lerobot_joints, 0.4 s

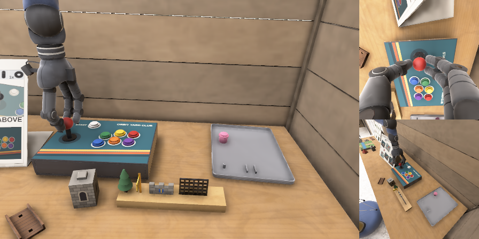R joints 95 -1 109 115 72 -4 -153, 501 -637 118, 0 0 -100, 64 -77 0, 29, tips 0 -27 176, 15 24 178, -15 24 178. Torso joints 796. Base. Camera -149 -472 443, 65 -60 -47, -67 -75 3
{"j1.pos": 94.5, "j2.pos": -1.3, "j3.pos": 108.5, "j4.pos": 115.4, "j5.pos": 71.6, "j6.pos": -3.9, "j7.pos": -152.8, "grip.pos": 19, "thumb_x.pos": 0.0, "thumb_y.pos": -27.1, "thumb_z.pos": 176.4, "index_x.pos": 15.2, "index_y.pos": 24.5, "index_z.pos": 177.9, "middle_x.pos": -15.2, "middle_y.pos": 24.2, "middle_z.pos": 178.2, "t1.pos": 796.2, "forward.pos": 0.0, "left.pos": 0.0, "turn_left.pos": 0.0}

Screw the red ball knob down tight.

{"j1.pos": 94.2, "j2.pos": -1.5, "j3.pos": 108.2, "j4.pos": 115.3, "j5.pos": 72.0, "j6.pos": -3.8, "j7.pos": -156.1, "grip.pos": 6, "thumb_x.pos": 0.0, "thumb_y.pos": -9.7, "thumb_z.pos": 169.7, "index_x.pos": 15.2, "index_y.pos": 11.0, "index_z.pos": 173.0, "middle_x.pos": -15.2, "middle_y.pos": 10.5, "middle_z.pos": 173.3, "t1.pos": 796.2, "forward.pos": 0.0, "left.pos": 0.0, "turn_left.pos": 0.0}
